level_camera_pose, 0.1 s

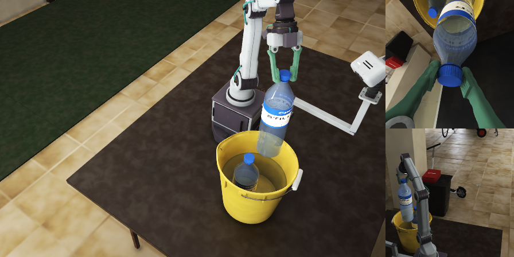R 255 607 771, 8 88 -46, 99 0 16, 30. Camera 1964, 0 73 69, 100 1 0
R564652443508588454599500516030

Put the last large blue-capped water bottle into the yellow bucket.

R564655443508588453599500516015
